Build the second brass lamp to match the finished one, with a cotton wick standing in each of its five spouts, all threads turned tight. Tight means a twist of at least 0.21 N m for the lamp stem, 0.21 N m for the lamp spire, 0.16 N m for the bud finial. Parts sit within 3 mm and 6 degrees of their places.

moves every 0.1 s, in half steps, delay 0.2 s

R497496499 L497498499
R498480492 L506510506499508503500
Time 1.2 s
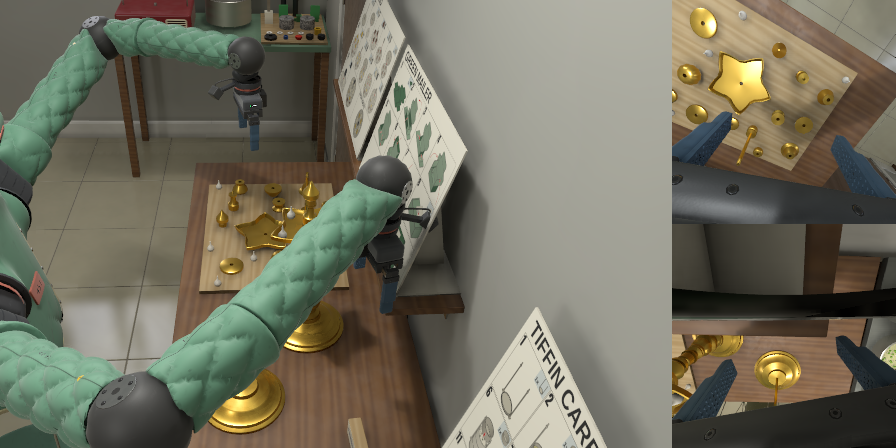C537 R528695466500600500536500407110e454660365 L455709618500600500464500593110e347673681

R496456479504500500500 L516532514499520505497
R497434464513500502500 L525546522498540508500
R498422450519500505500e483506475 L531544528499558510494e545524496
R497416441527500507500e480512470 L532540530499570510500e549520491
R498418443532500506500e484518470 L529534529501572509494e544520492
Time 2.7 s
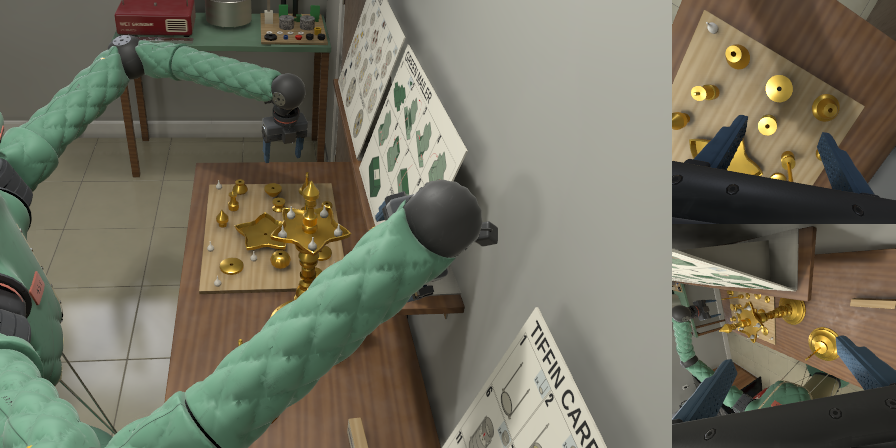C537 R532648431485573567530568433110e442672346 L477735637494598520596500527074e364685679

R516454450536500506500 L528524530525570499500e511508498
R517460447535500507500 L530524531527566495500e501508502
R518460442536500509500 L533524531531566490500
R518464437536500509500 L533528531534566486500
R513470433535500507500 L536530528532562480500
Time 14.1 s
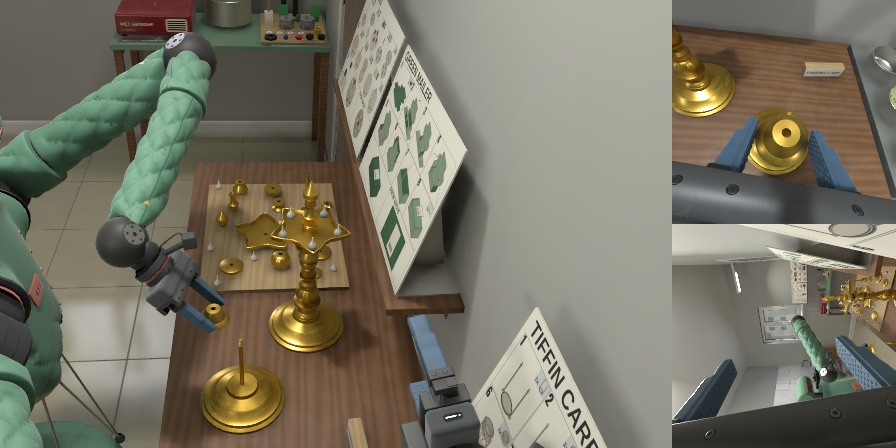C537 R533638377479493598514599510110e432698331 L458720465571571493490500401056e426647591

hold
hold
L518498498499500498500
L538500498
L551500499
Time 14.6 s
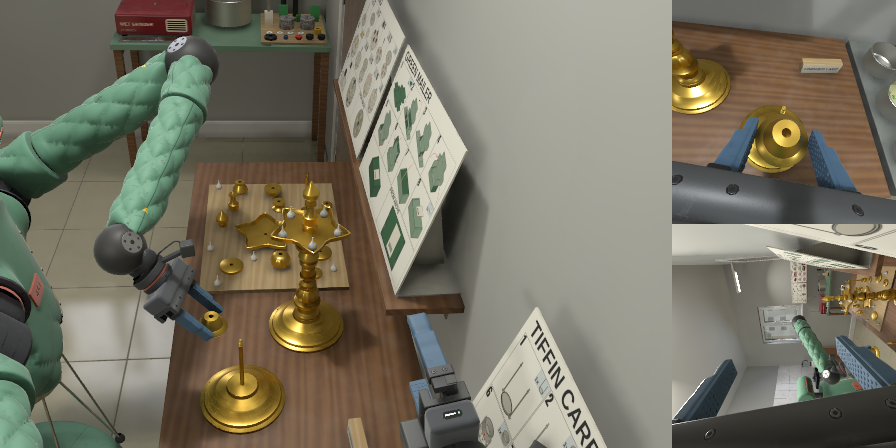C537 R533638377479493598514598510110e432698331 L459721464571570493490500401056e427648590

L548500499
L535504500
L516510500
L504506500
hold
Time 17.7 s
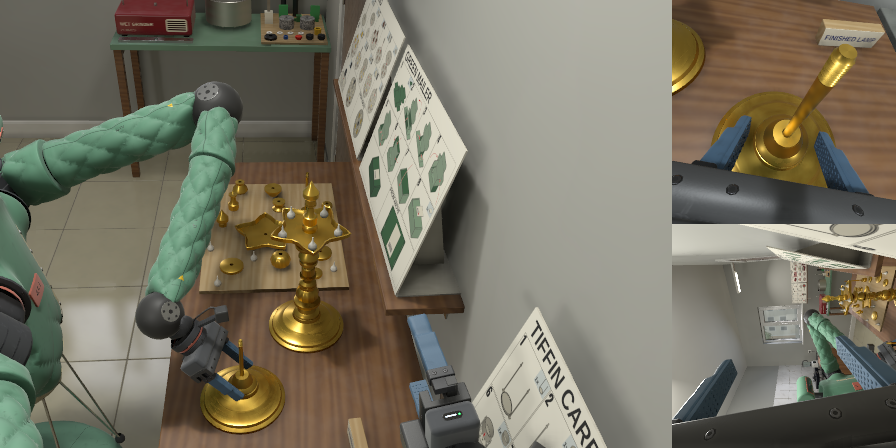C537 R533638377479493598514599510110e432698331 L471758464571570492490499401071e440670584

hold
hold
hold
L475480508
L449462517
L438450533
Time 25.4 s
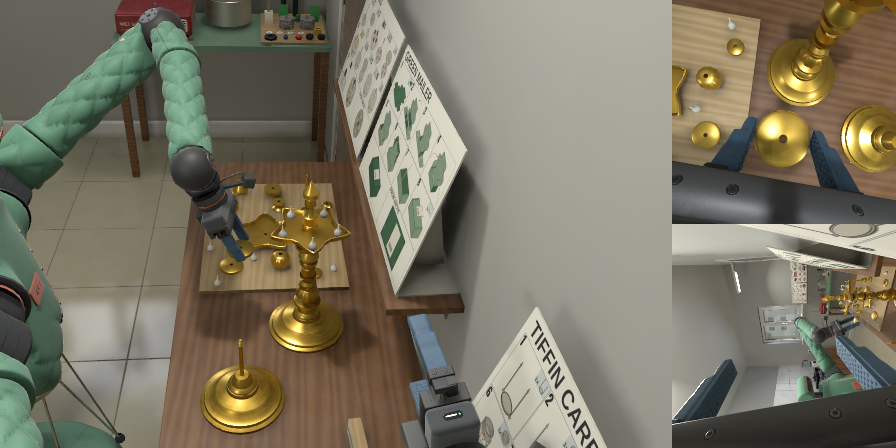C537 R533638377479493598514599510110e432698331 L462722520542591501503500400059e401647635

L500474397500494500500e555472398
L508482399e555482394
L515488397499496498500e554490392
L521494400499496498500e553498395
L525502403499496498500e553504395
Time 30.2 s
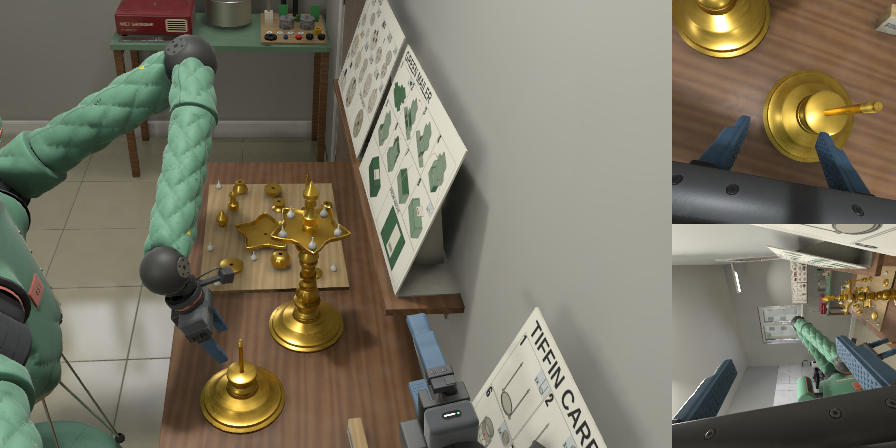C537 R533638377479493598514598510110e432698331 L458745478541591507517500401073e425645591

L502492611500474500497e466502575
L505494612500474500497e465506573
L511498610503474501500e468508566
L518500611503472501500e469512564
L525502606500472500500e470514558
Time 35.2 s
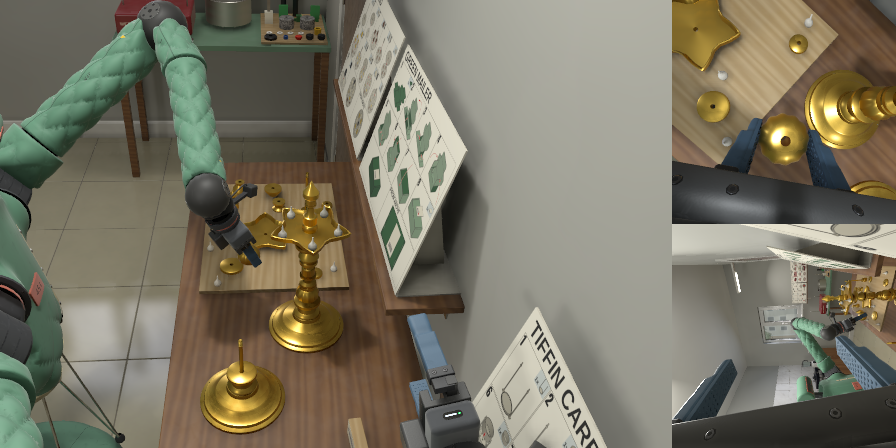C537 R533638377479493598514599510110e432698331 L465734529535591524556500417048e403641626

L488454407499524498500e531486436
L494458403499524498500e537492430
L502460403500524500500e539496429
L512464404500522500500e541500426
L516468403500520500500e542504423
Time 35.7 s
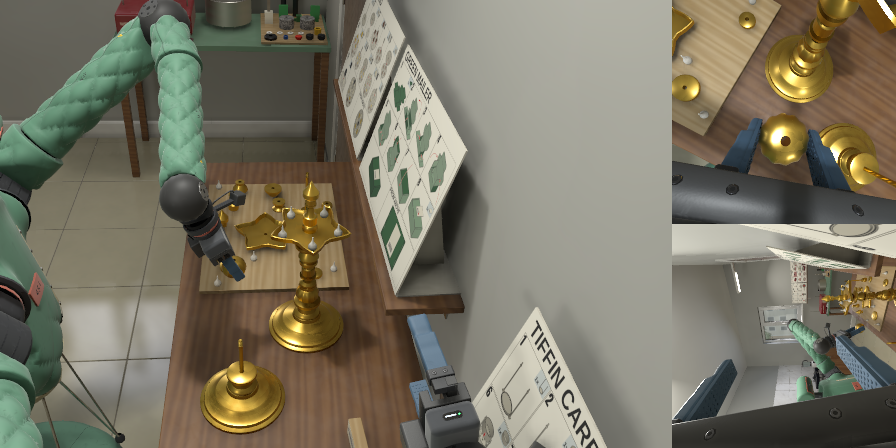C537 R533638377479493598514599510110e432698331 L462723503539591515535500407048e409635610

L521472400499520498500e544508419
L522480402499518498500e544512419
L523494404499516498500e546518414
L520508410500514500500e544524415
L514522435e539528434
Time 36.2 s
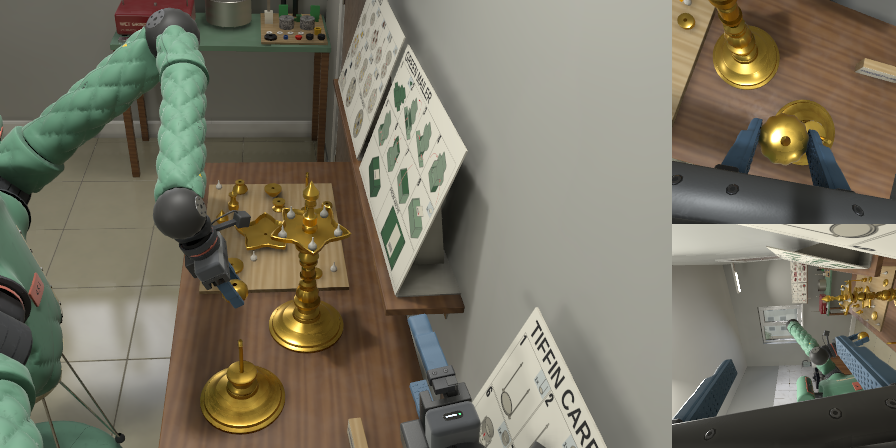C537 R533638377479493598514599510110e432698331 L467717479541591509520500402048e417635594

L506530464499504498500e529526456
L500520488e519518477
Le513514487
L497494502
hold
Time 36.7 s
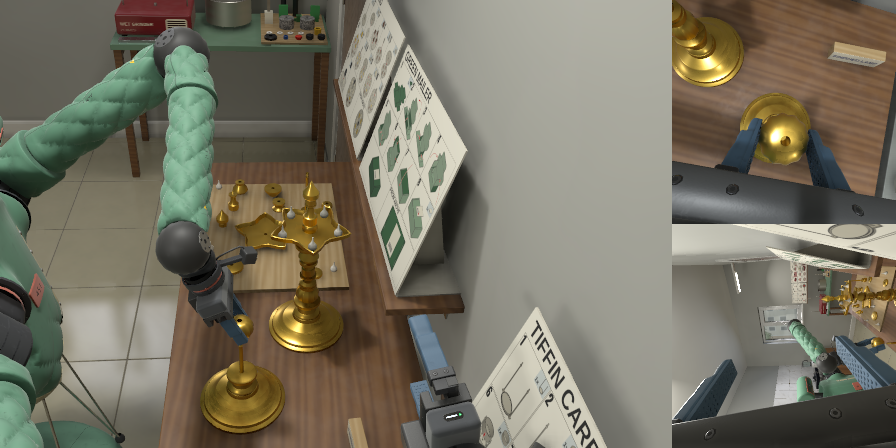C537 R533638377479493598514599510110e432698331 L471723464541591506512500401048e423639581

L497498499
L498508501
L498516501
L497518502
L497514502e512514488
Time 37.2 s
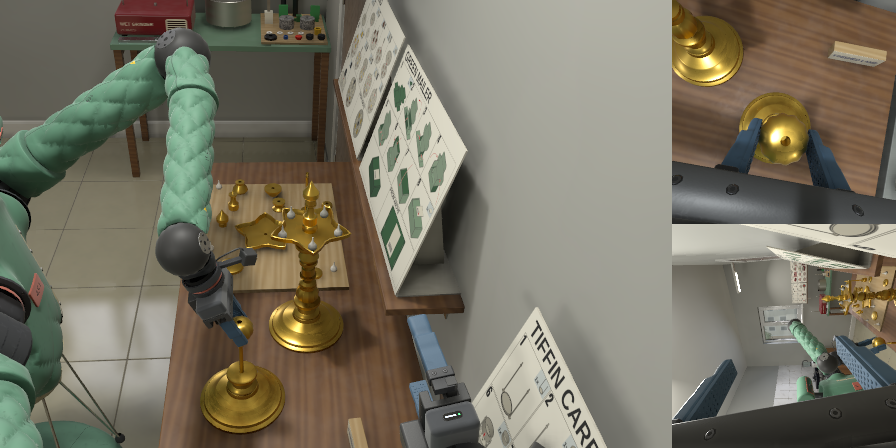C537 R533638377479493598514599510110e432698331 L471725464541591506513500401048e425641581

L496506500e510510489
Le508508490
hold
hold
L498520501
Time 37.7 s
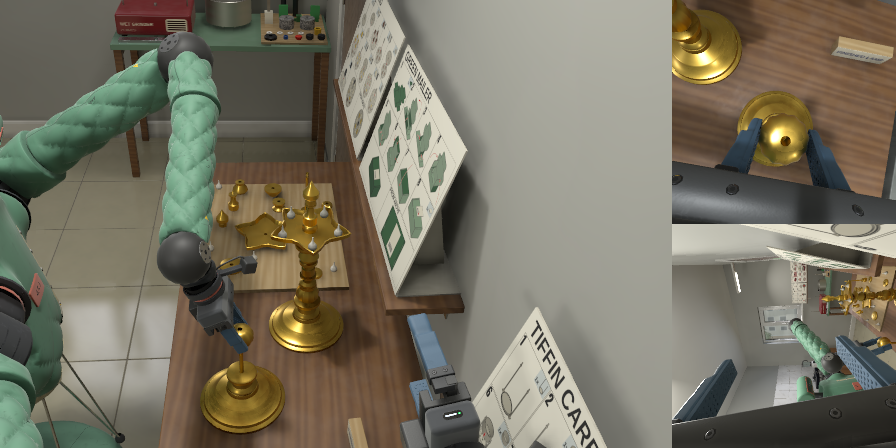C537 R533638377479493598514599510110e432698331 L471728464541591505513500401048e425641580

L498548501e524530485
L498566501e528536481
L498568501e528536481
L498554501e525532483
L498538501e519528486
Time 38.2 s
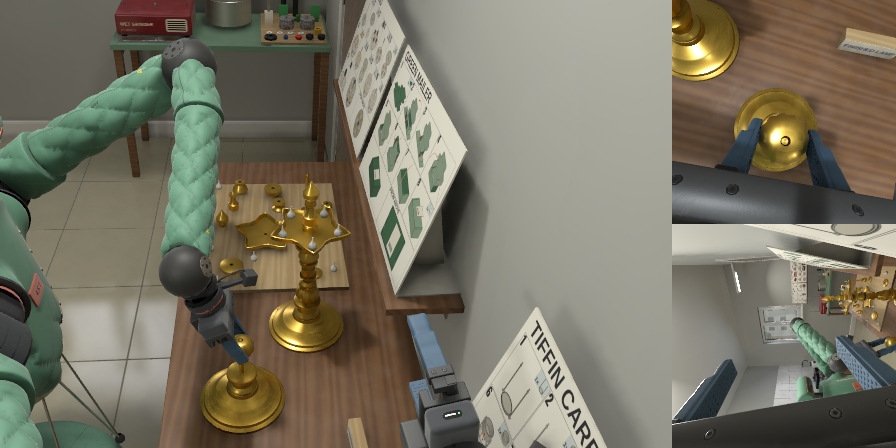C537 R533638377479493598514599510110e432698331 L471740464541591505512500401048e429646578

L497522499e514522489
L497510499e511516491
L498500501e509510492
Le507508493
hold
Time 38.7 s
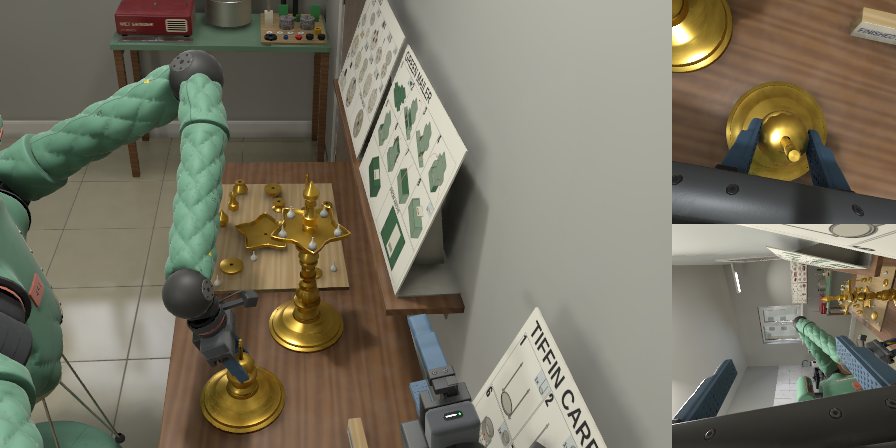C537 R533638377479493598514599510110e432698331 L471749464541591505513500401048e431649577

hold
L498498501500500500515
hold
hold
hold
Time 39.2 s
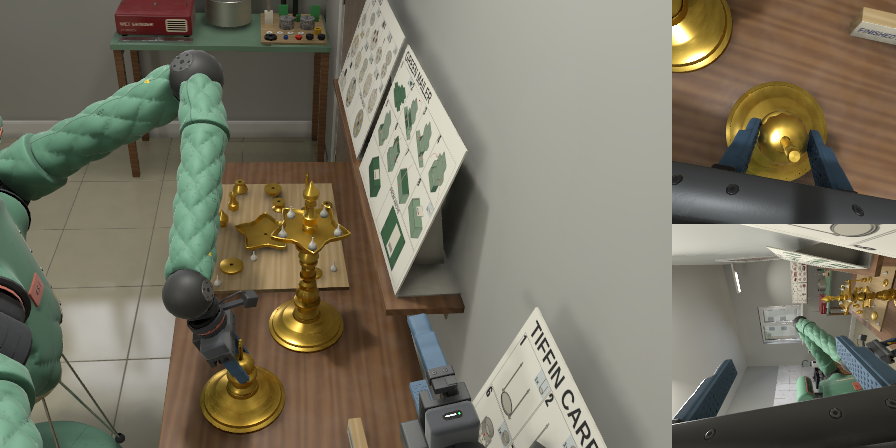C537 R533638377479493598514599510110e432698331 L471749464541591505513500401063e431649577

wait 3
L471480499
L445464498
L430450508500502500500e479470508
L427446526e473466526
L450452556500502500500e472476557
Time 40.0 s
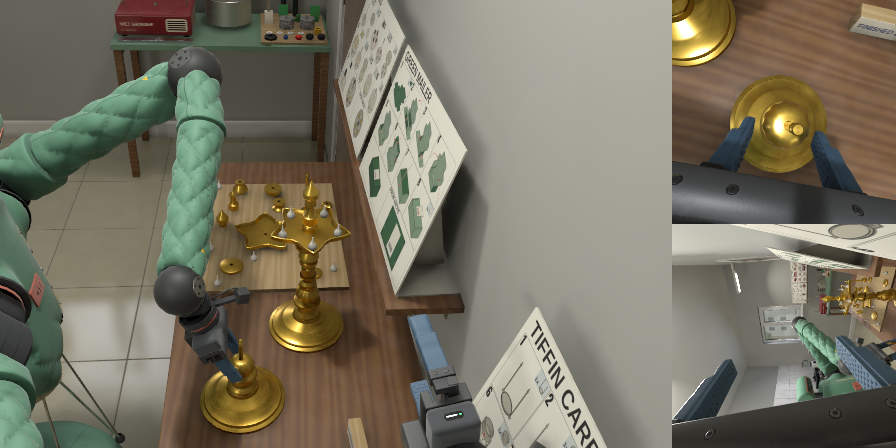C537 R533638377479493598514599510110e432698331 L466745463542591505513500401063e430647577

L477462585500504500500e471492583
L499474602500504500500e472504599
L509482607500504500497e471512602
L514488607501504502500e470518600
L511492603501506502495e467522595
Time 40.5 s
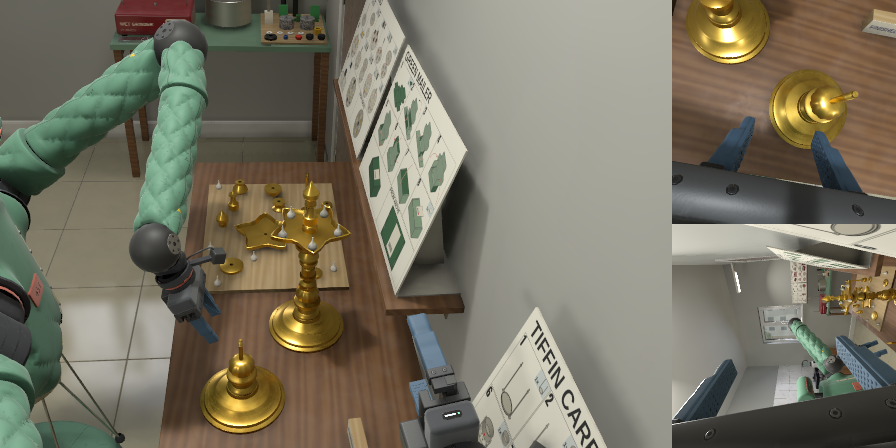C537 R533638377479494598514599510110e432698331 L456734483542591503509500400063e417640602

L509496607500506500500e462526598
L506502606500506500500e459530598
L506506609500506500500e457536594
L510508604502506499500e456538590
L519510603502506499500e457540583
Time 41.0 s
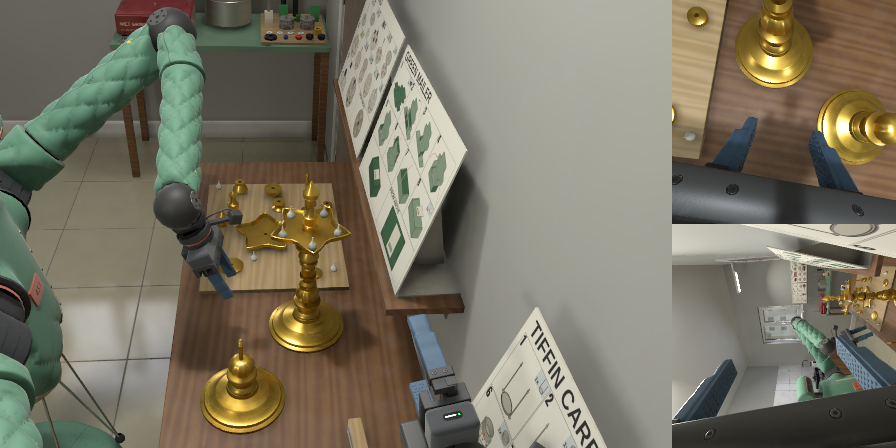C537 R533638377479493598514599510110e432698331 L459734508542591501504500400058e407645625

L532510598500506500497e460544573
L548512590500506500500e470546563
L563518584500506500500e483546548
L572522571502506499500e499544529
L580526561501504497500e510544520
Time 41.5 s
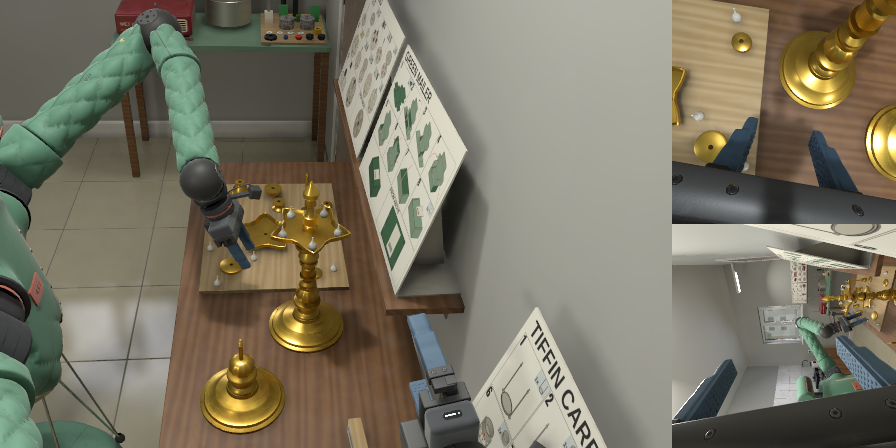C537 R533638377479493598514599510110e432698331 L468738537542591499497500400055e393657650

L582530550499504498500e521544508
L583532548500504500500e529542501
L583536543502504499500e533544496
L580540538e537544491
L560540529499502498500e534540491
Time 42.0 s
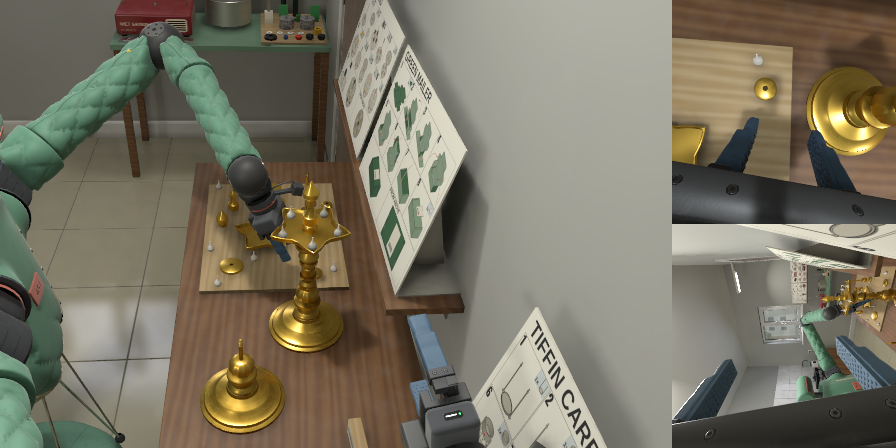C537 R533638377479493598514599510110e432698331 L491746552541591497493500400055e396668654

L538534517
L517518508
hold
hold
hold
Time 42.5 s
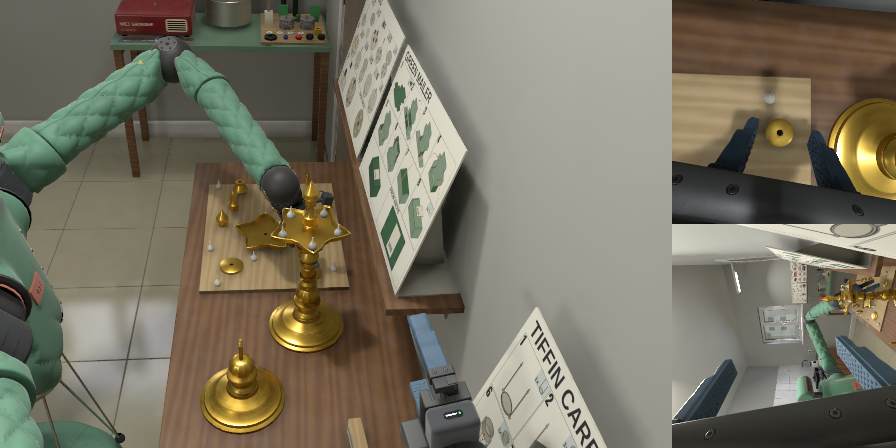C537 R533638377479493598514599510110e432698330 L503756558541591496491500400055e400674653

L498518501
L498538501502500499500
L498542501
L497536499
L496528500e516518492
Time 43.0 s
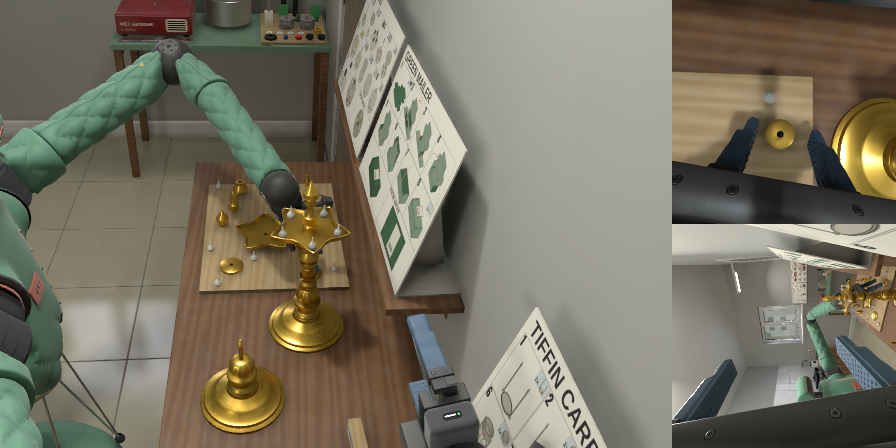C537 R533638377479493598514599510110e432698330 L503759558542591497491500400055e401676653

L496524500e515514491
L498514501
L498506501
hold
hold
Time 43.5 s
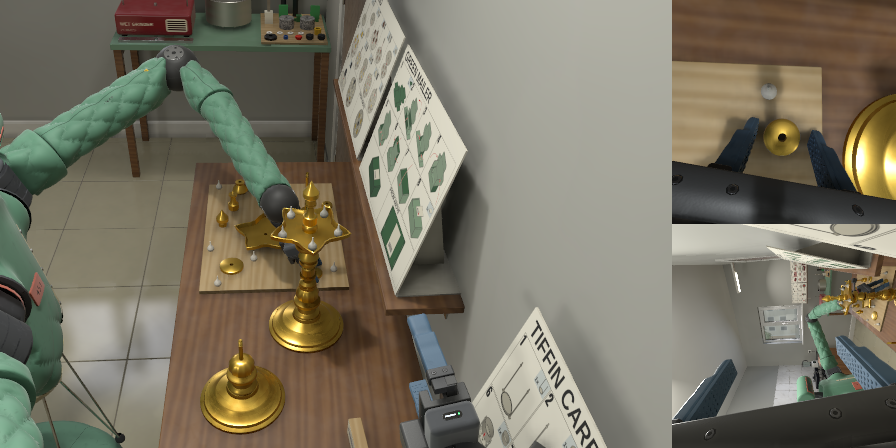C537 R533638377479493598514599510110e432698331 L503767558542591497491501400055e403679653

L498498501500500500460
L498498501500500500460
L498498501500500500460
L497498502500500500460
L497498502500500500490
L498498501500500500490
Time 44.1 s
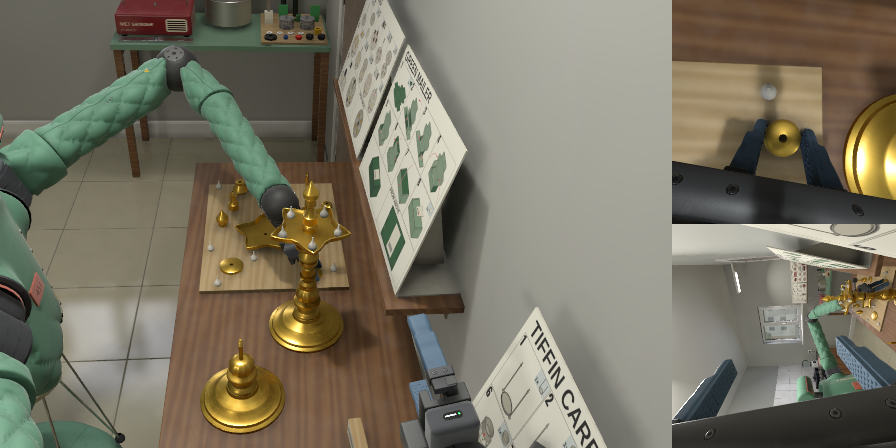C537 R533638377479493598514599510110e432698331 L503768558542591497491500400038e403679653

L498498501500500500490
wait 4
L484474496
L467448492
L448430485499498498500e481462500
L435426479
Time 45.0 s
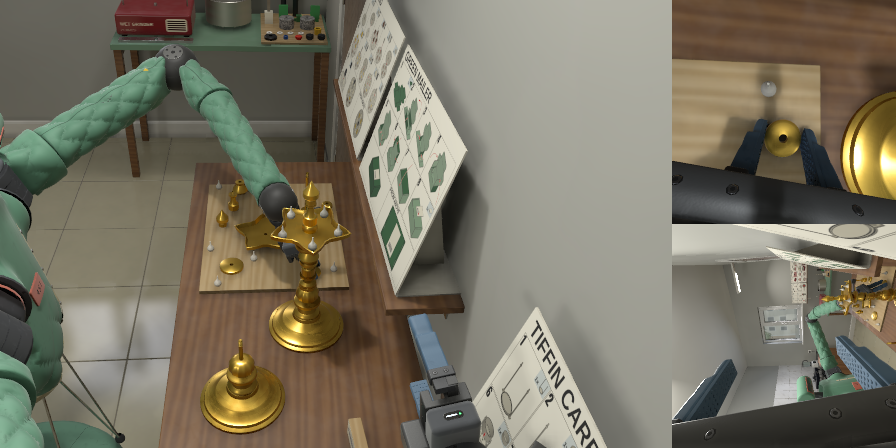C537 R534638377479493598514599510110e432698331 L501765557542591497491500400038e402679653

L428426474500498500500
L428430471501496502500
L430430466501494502500e487454487
L434430461500494500500e492450479
L438428451500496500500e499450472
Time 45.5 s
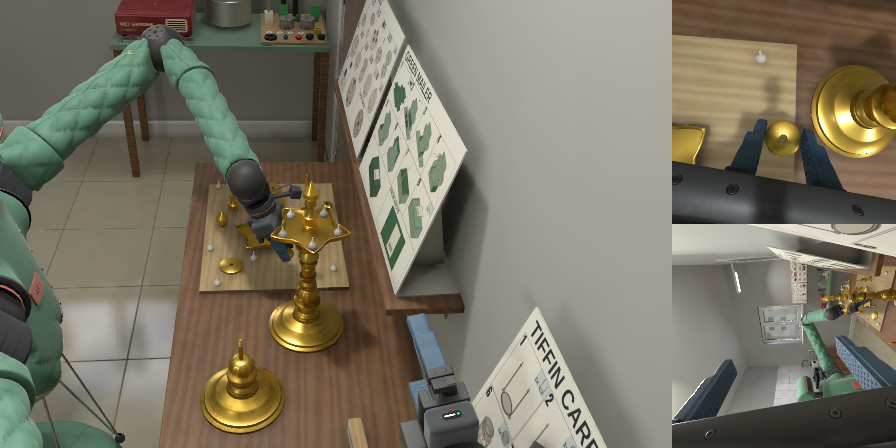C537 R533638377479493598514599510110e432698331 L484746550543590498494500400038e394667655

L444430443500496500500e509454464
L457436433500494500500e523454449
L469442423498494501500e533454435
L482450413499494503500e546456425
L489460406500494500500e554462416
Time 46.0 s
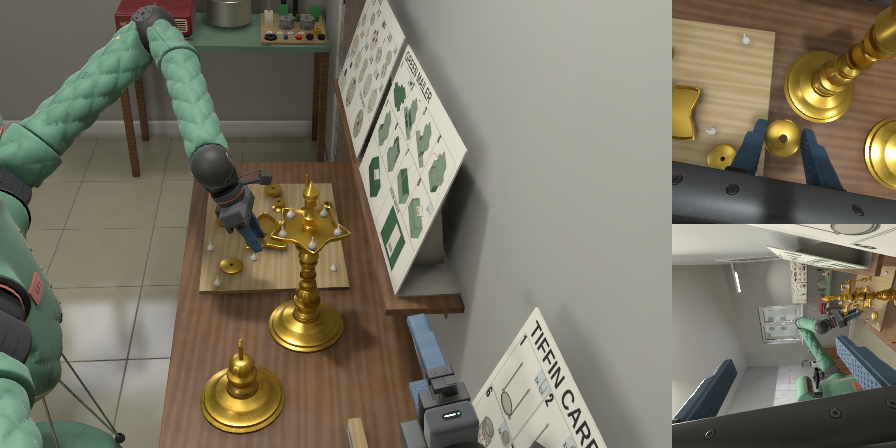C537 R533638377479493598514599510110e432698331 L470727533543590500500500400038e393650644

L497472403500494500500e559470408
L502478400500494500500e559474405
L504482399500494500500e559478401
L503486402499494498500e554484401
L501486398499494498500e552486398
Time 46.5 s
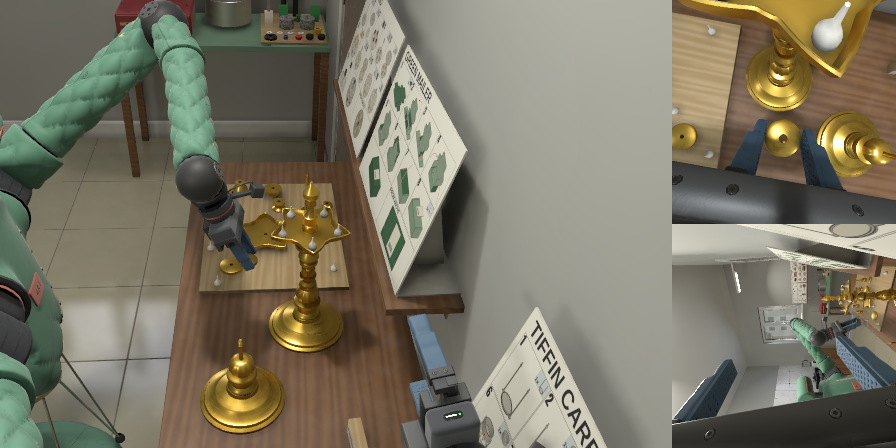C537 R533638377479493598514599510110e432698331 L470720506542591503506501400038e406640621

L498486401499494498500e548488398
L497488399e544492396
L497490399500496500500e540496396
L498500405498496501500e539504399
L501512413e539510406
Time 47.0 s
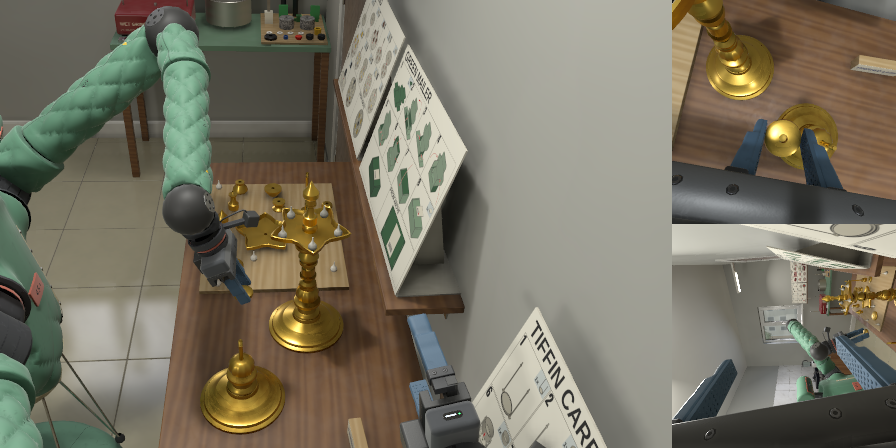C537 R533638377479493598514599510110e432698331 L470718478542591505511501401038e416635594

L501526436499498498500
L501532464
L502520487
hold
L495496503
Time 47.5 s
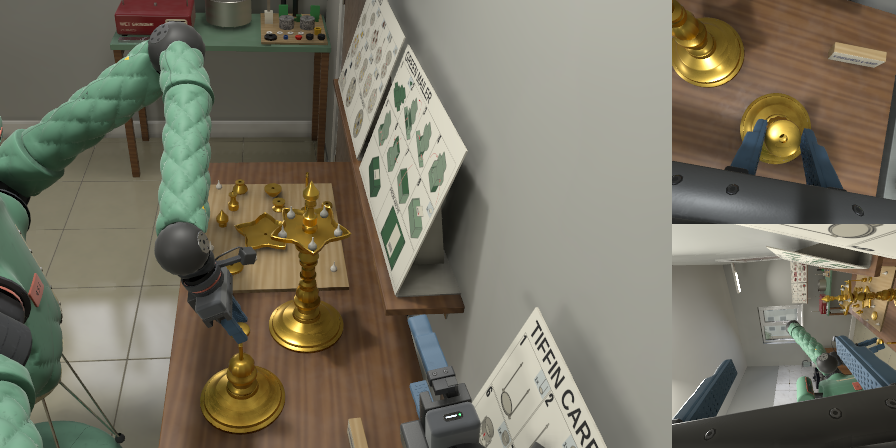C537 R533638377479493598514599510110e432698331 L471724463542591506513501401038e421636580

hold
hold
hold
L498510501
L499520503
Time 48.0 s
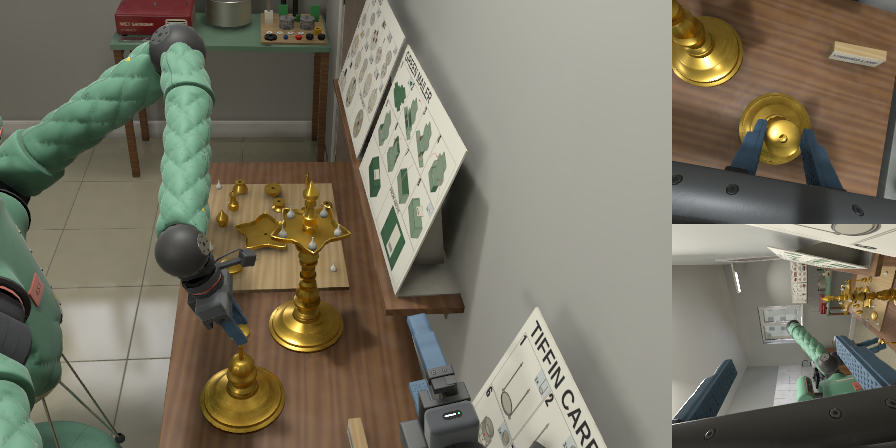C537 R533638377479493598514599510110e432698331 L471724464542591506512500401038e422637579

L499522503
L498516501
L496508500
hold
L498498501
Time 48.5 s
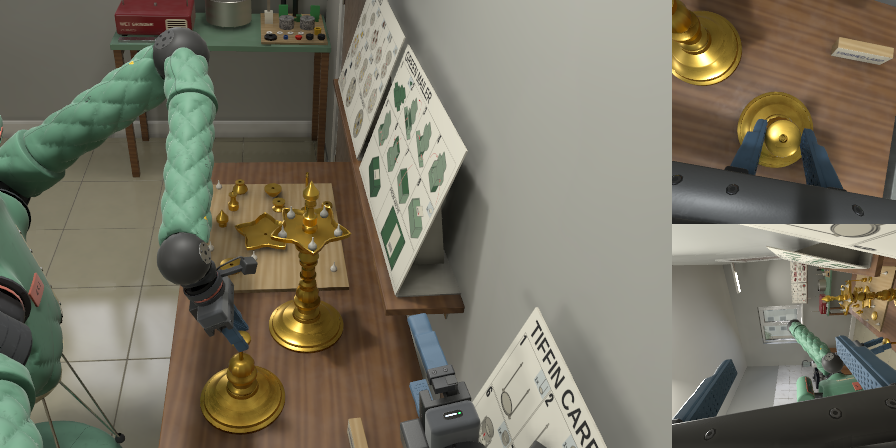C537 R533638377479493598514599510110e432698331 L471729464542591506512500401038e424639579

hold
L498500501
L498520501e514516484
L498542501e519524481
L498546501e522526482
L498536501e519524486
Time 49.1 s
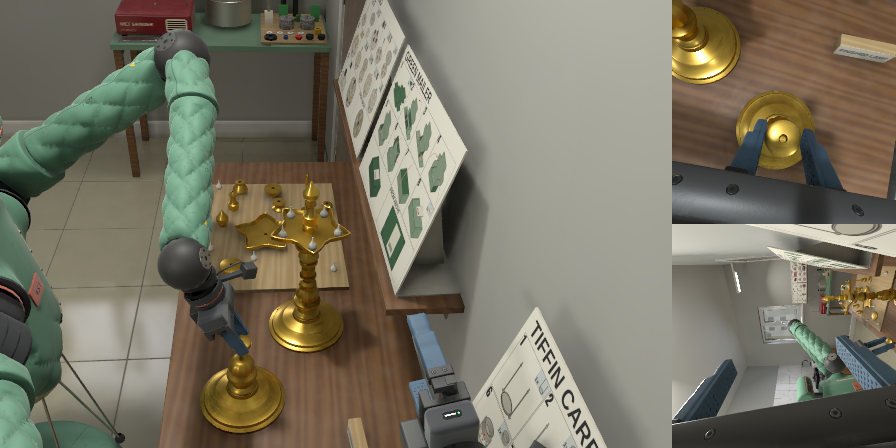C537 R533638377479493598514599510110e432698331 L471735464542591506512500401038e425640578

L498522501e516520488
L498510501e513516490
L498502501e511512491
Le508510490
hold
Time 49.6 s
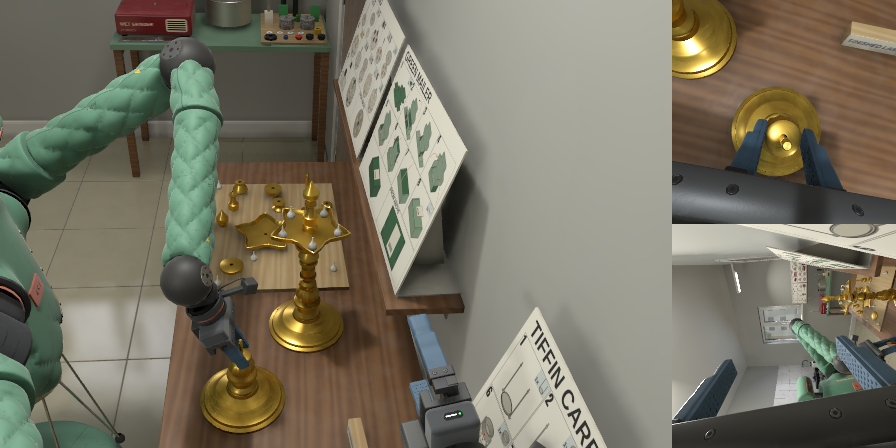C537 R533638377479493598514599510110e432698331 L471741464542591506512500401038e427643577

hold
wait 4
L498498501500500500515
hold
hold
hold
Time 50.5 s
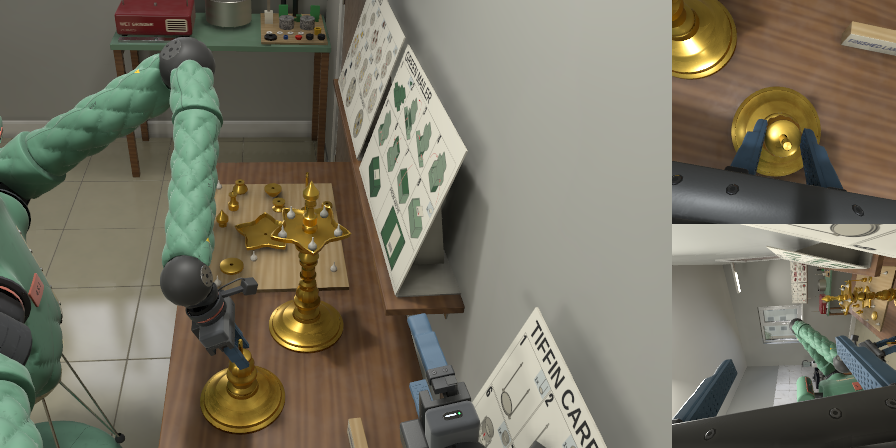C537 R533638377479493598514599510110e432698331 L471741464542591506512500401050e427643576

hold
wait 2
L472482508
L446468519
L440462548500498500500e476478541
L447468579500494500500e469480564
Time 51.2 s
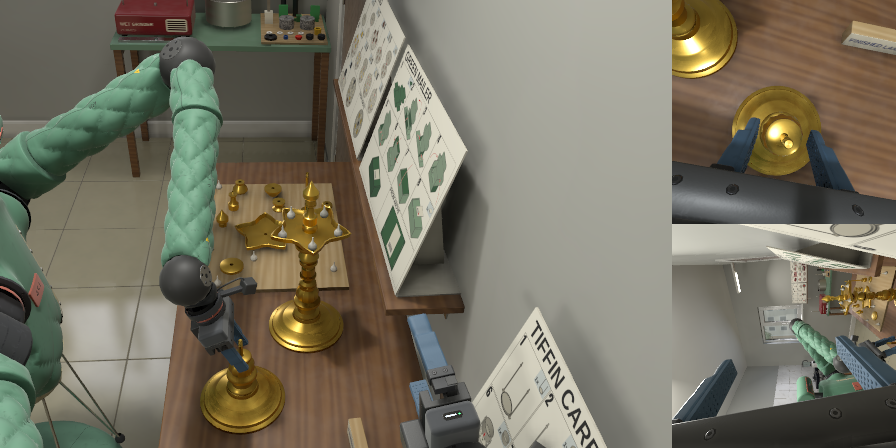C537 R533638377479493598514599510110e432698331 L469740464542591506512500401053e426642577

L461476597498492501500e468488578
L476484603498490501500e468494583
L488488611501488502500e466500586
L491490611501488502500e465506585
L493492612500486500500e461508585
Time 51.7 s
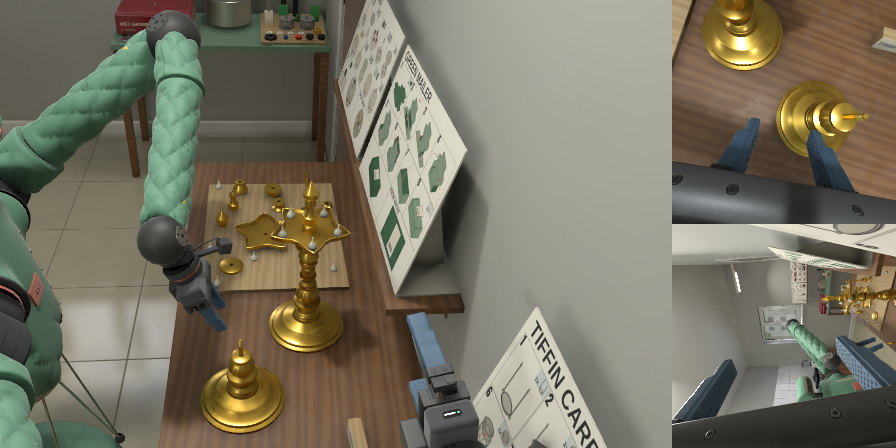C537 R533638377479493598514599510110e432698331 L458733485542591507518499402053e416635597

L496492613502486499500e458510582
L498494611503484501500e459512579
L501494609500484500500e457514575
L503496608500484500500e457516571
L503496608500482500500e456520569
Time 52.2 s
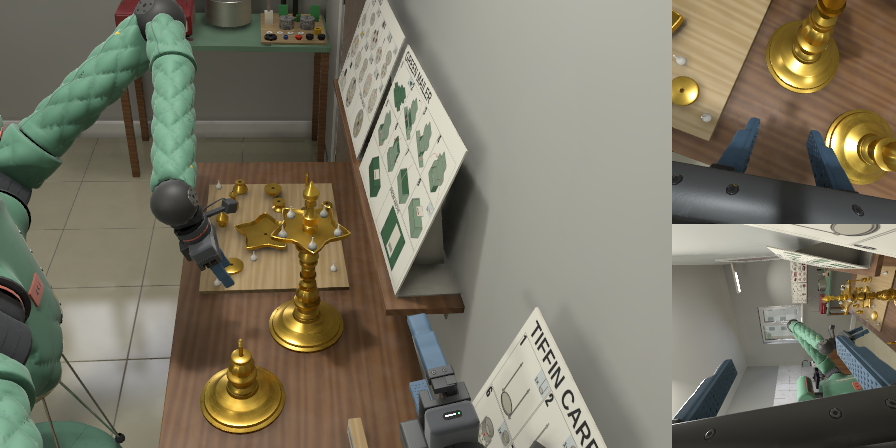C537 R533638377479493598514599510110e432698331 L457731517540591513531500405053e399637626

L505498612500482500500e455522568
L507500611502482499500e454524563
L508502610503482501500e457526559
L508504610501482502500e457528557
L511506606500482500500e460528553
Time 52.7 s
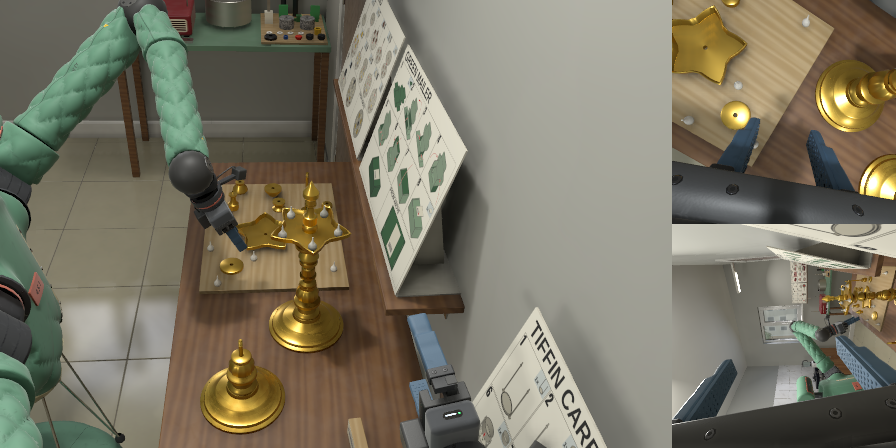C537 R533638377479493598514599510110e432698331 L459731544538591518545499411053e387640642

L514508607502482499500e464530548
L517510609502482499500e466534544
L520512605500484500500e468534540
L521518604500484500500e472534536
L522520601502484499500e476532533
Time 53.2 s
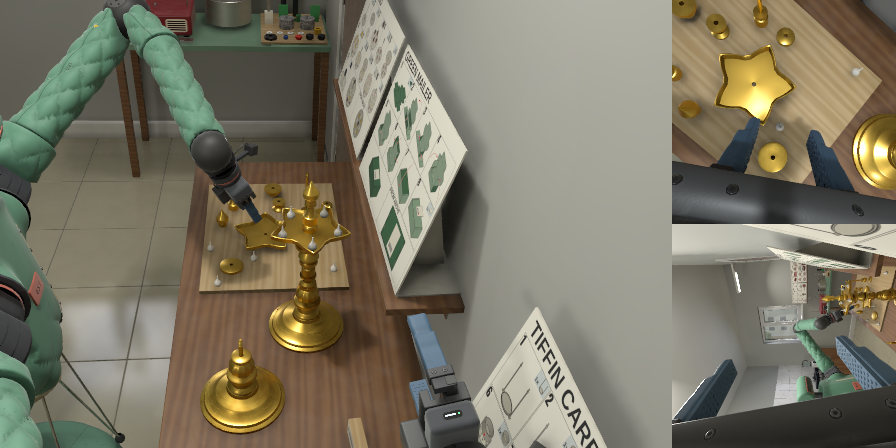C537 R533638377479493598514599510110e432698331 L463734573534591525559500419053e372648658

L522522601502486499500e480534529
L522522601502488499500e482534528
L522528601500488500500e485536526
L522532601500488500500e489536523
L517540597502490499500e492538521
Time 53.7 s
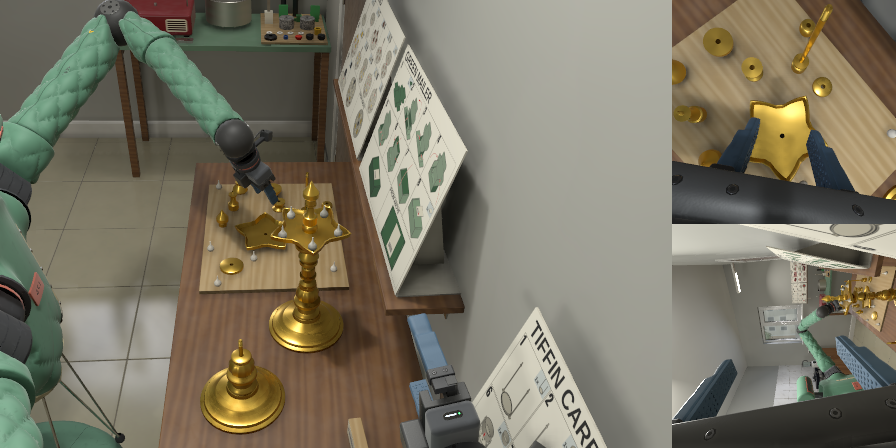C537 R533638377479493598514599510110e432698331 L470741604530591530570500429053e361659670

L515544589501492497500
L510546566502494499500e502552522
L503540540502496499500e510556520
L500526519e512540512
L499506505
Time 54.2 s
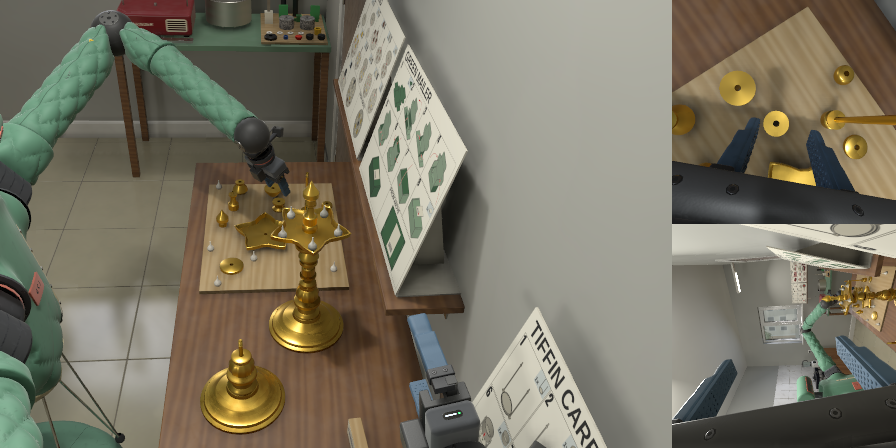C537 R533638377479493598514599510110e432698331 L475752625528591532575500434053e357669676

hold
hold
L498518501
L498538501
L497544502497500499500
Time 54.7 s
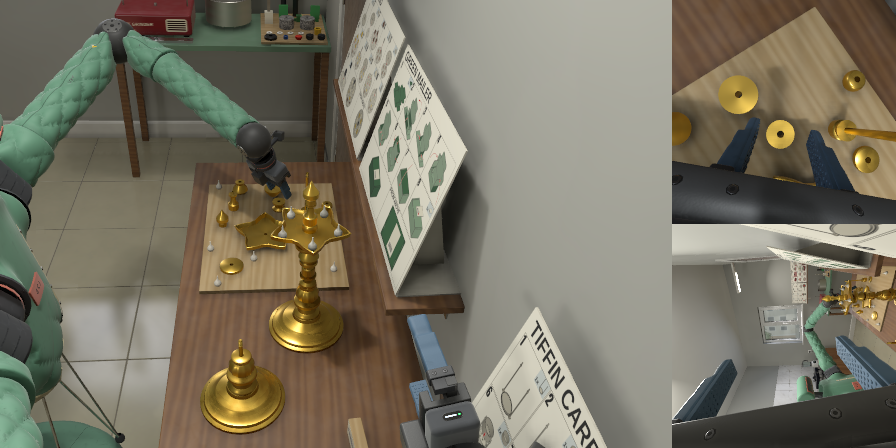C537 R533638377479493598514599510110e432698331 L475755627528590533576500435053e358674678

L498536501
L498528501
L497524499e522506494
L497514499
L498504501
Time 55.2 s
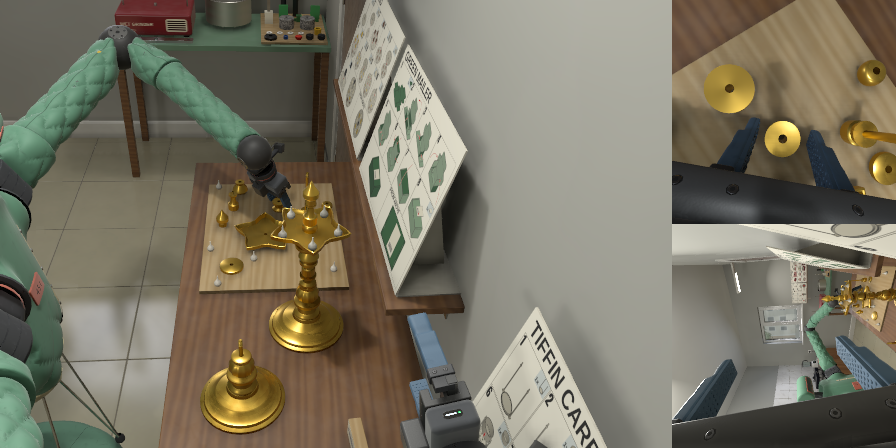C537 R533638377479493598514599510110e432698331 L475765627528591531576499435053e359678679

hold
hold
L497498502500500500460
L497498499500500500460
L497496499500500500460
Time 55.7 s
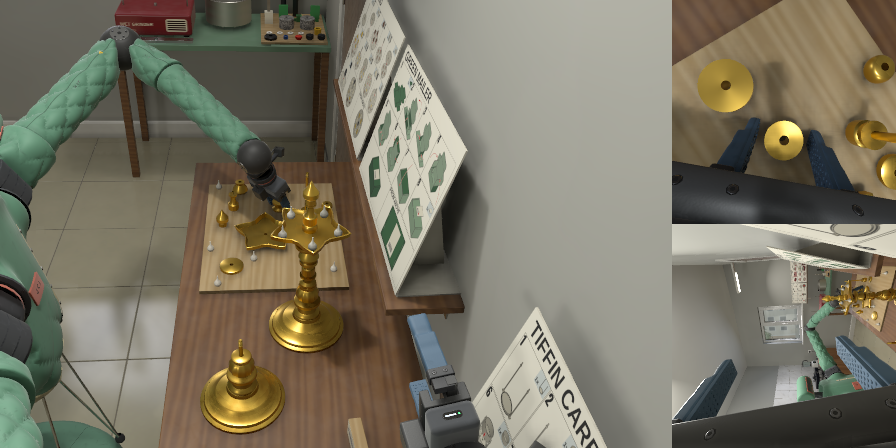C537 R533638377479493598514599510110e432698331 L475768627528591532576499435053e360678678

L498496501500500500460
L498498501500500500490
L498498501500500500490
L497498502500500500490
hold
hold
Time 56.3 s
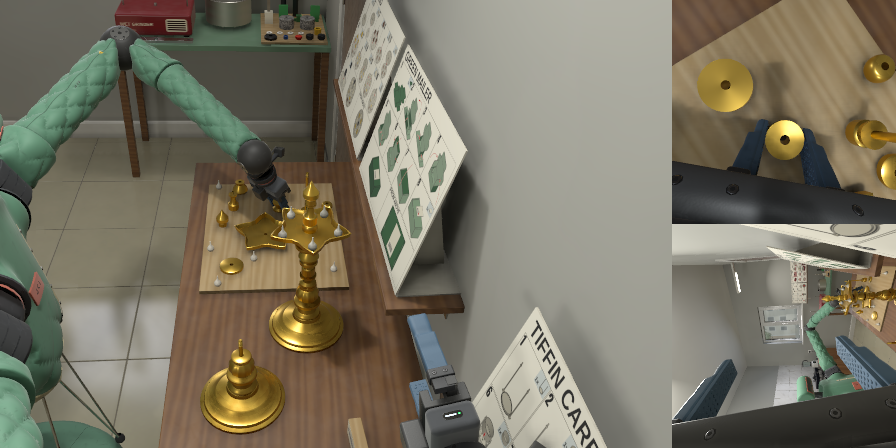C537 R533638377479493598514599510110e432698331 L475768627528591532576500435035e360678678

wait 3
L493470485
L488444470
L482432443500502500500
L478436422500506500500e526462477
L477442413500508500500e533458470
